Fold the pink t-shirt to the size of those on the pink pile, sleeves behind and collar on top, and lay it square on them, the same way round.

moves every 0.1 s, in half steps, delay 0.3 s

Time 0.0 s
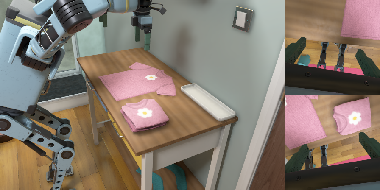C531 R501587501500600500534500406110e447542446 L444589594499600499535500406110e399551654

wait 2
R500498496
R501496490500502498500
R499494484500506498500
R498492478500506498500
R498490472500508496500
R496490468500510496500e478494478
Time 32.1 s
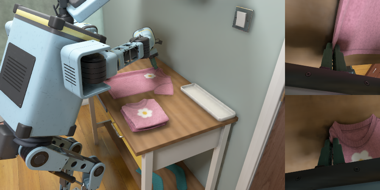C531 R522659597536593487544471415005e498600528 L446660559516594470543466416004e380595624

hold
hold
hold
R500500502500500500507 L500500502500500500510
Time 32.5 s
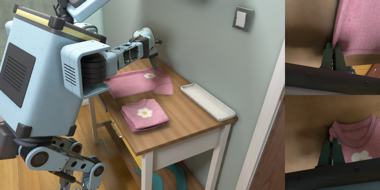C531 R522659598536592487544471415005e497600528 L446660559516594470543466416004e380595624

R500500504500500500517 L498498504500500500518
R497498508502500500500 L495498508500500502500
R495498510504500502527 L495496510502500502512
R493496512506500502500 L495496512506500502500
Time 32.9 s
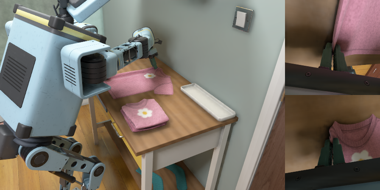C531 R522659598536592487544471415005e497600529 L446660559516594470544467416013e380595624

R493496510506500502524 L495496510506500502510
R495496510506500502500 L495496510506500502500
R495496510506500502500 L495496510506500504500
R498490506506500504500 L498494506508500505500
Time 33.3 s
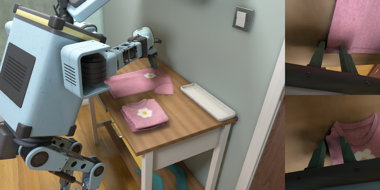C531 R521659600534593489544474414039e496600529 L445659561514595473544469416039e379594624

R500486502508500505505 L500488502510500505504
R502478498510500505500e536480479 L500480498512500507500
R500470498512500507500 L502474496516500507500
R502464498512500507500 L502468498516500507500
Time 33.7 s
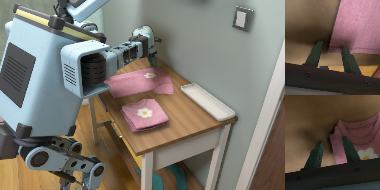C531 R520657602532595494545479413047e497599529 L444658563512597478545475414046e380592624

R502464494512500507500 L502466496514500507503
R507460488510500505500 L505462490514500507500
R511458481510500505503 L509458483512500507500
R516458471508500505500 L514456473508500505500
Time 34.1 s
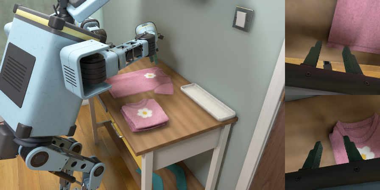C531 R521650601528596502546488412047e505595524 L445652563506599488546487412049e387586622

R519460463506500504500 L519456465506500504500e546458471
R519468461506500502500e541476455 L521462459506500502500
R521478457504500502500e540482453 L521472457504500502500
R523484456 L523482456502500502500
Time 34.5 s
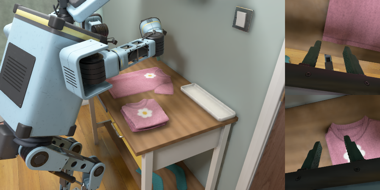C531 R523641596525596508546496411050e514590516 L447643558502600496546495411049e395578618

R526490454500500502500 L524488452502500502500
R528488452502500502500 L528488448
R528494446 L528492444
R528496444 L530494442
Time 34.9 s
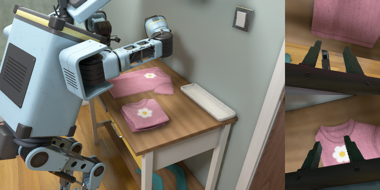C531 R528636587524597511546499411050e523587505 L452637549500600499546499411049e406572611

R528498446 L528498444
R523498458 L523498456
R514500471 L516498469e524492472
R505500486 L507500484
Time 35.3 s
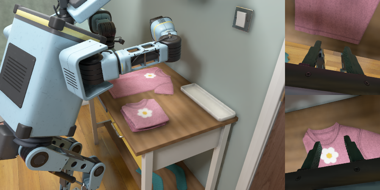C531 R534635575523597512546500411050e530587494 L458635536499600500546500411049e417571602

hold
L500502502500500500500
L500500502
L500500500
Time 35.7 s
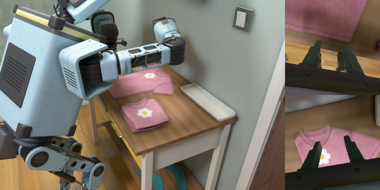C531 R537635569523597512546500411050e533587487 L461635531500600500546500411049e423569596

R502502498 L500502498
R502506496 L500506498
R501514492500502500500 L502514498500502500500
R501520490 L502520496
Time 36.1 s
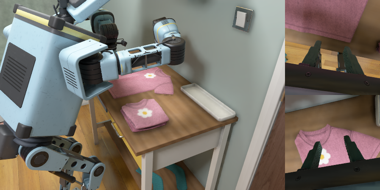C531 R537635569523597512546500411050e533587487 L461635531500600500546500411049e423570596

R501526488500502500500 L502526494500502500500
R503530486e505506488 L501530492500504500500
R503534486500504500500 L503534492
R501534486 L502536494500502500500
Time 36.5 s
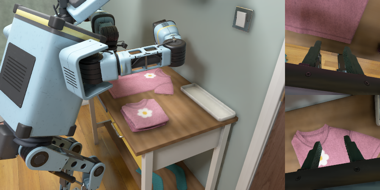C531 R537638568523597511545500411050e534589485 L461639530500600500545500411049e424571596

R501538488 L502538494500502500500
R501538492 L500540496500502500500
R500540494500502500500 L500538498
R500540496 L500538498
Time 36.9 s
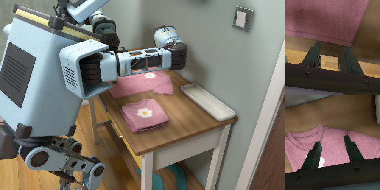C531 R538646565523597511543500410050e535591483 L462647529499600500543500410049e426575595

R500538498 L500538498
R500536500 L500536500
R500532500 L500530500e504508496
R498526500 L500526500
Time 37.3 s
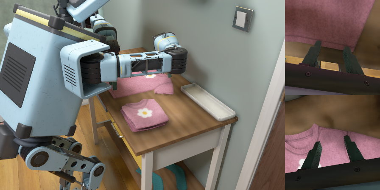C531 R538654563523597511542500409050e535596482 L462655528499600500543500410049e428580594

R500518500 L500518500
R500514500 L500512500
L500506500
R500504500
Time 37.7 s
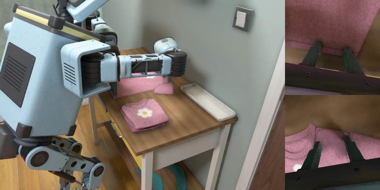C531 R538661563523597511542500409050e535599482 L462662528499600500543500410049e429583593

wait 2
R500504502500500500493 L500504502500502500494
R498504504500500500490 L498506506500502500490
R498504506 L497506508500500500500
R498504506500500500493 L497506508500500500494
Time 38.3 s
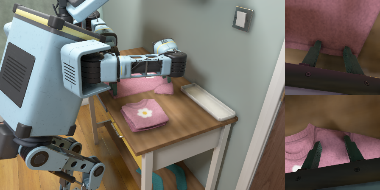C531 R538661563523597511542500409050e535600482 L462662528500600500543500410049e429584593

R498504506 L497506508
R500504504500500500496 L496506506500500500495
R500504506 L495506508
R498504506500500500495 L495506508500500500495
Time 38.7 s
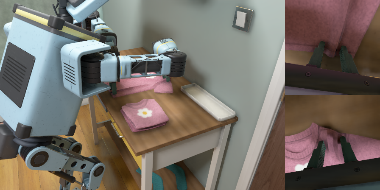C531 R537661565523597511542500409033e535600483 L462662529500600500542500409033e429584594

R498504506 L495506508
R498504506498500500494 L497506508502500502495
R498504506 L497506508
R498504506500500500496 L497506508500500500495
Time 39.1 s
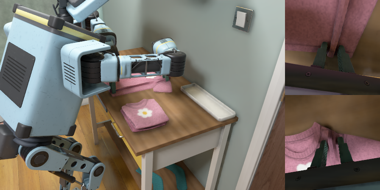C531 R537661566523597512543500409024e534600484 L461662530500600500542500409023e428584595

R498504506 L495506510
R498504506500500500495 L495506508500500500495
R500504506 L495506508
R500504506500500502497 L497506508502500502497
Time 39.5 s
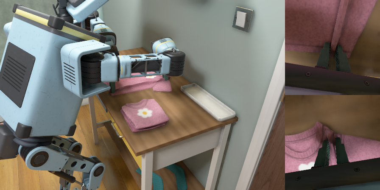C531 R536661567524597511543500409014e534600485 L461662531500600500542500409014e427584596

R497504508 L497506510
R498504506500500500500 L497506508500500500503
hold
L498506506
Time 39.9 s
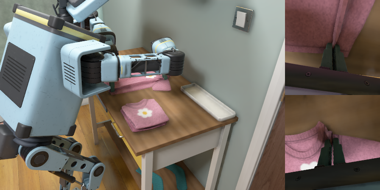C531 R535661568523597511543500410006e533600486 L460662532500600500542500409004e426584597

R500506502500500500490 L498506504502500502495
hold
hold
L498506502500500500500
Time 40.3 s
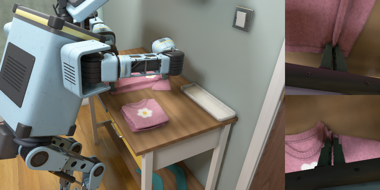C531 R535661568523597511542500409006e533600487 L460662533500600500542500409005e426584597

hold
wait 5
R500498504e500492504 L498500506
R497490508 L495492508
R495478514 L493478514
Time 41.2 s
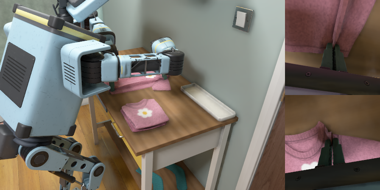C531 R535661568524597511542500409005e533600487 L460662533500600500542500409003e426584597

R493464516 L491466517
R492456521 L488458521
R490452525 L486454525
R488454529 L486452529e469462518
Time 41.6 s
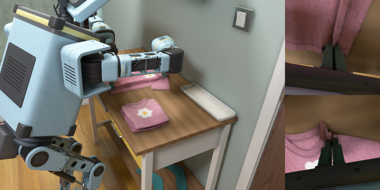C531 R534658570523597511543500409005e533598488 L459659535500600500542500409003e424582599

R488454531502500500500e488474525 L486454533502500502500e469464518
R486456531504500502500 L484456533504500502500
R486456533506500502500 L484458533506500504500
R484462533506500502500 L486460533508500505500
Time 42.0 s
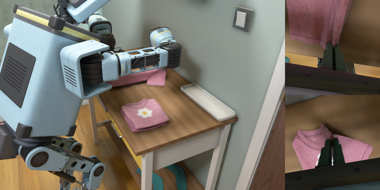C531 R532648576523597511543500409005e531594493 L456649541500600500542500409003e418576603

R483464535508500503500 L485462535508500503500
R483466535508500503500 L483466535506500502500
R483466537508500503500 L483468537506500504500
R483470537506500502500 L483470537508500505500
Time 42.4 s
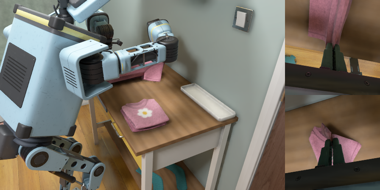C531 R529639583521597515542505410005e528590498 L452639548498600505542505410003e411570607

R483472537506500502500 L483470537508500505500
R483472535508500503500 L483472537508500505500
R483476535508500503500 L483476535508500503500
R486480531508500503500e485486519 L486480531506500502500
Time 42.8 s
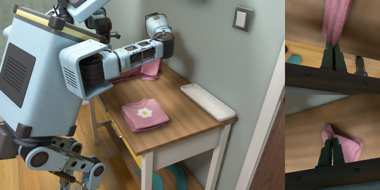C531 R525632591519596520542510410005e524587504 L449632556495599510542511410003e405566609

R488484527506500502500 L488484527506498502500
R493488519504500502500 L491488519504500502500
R493494512504500502500 L493494512504500502500
R498498506 L498498506
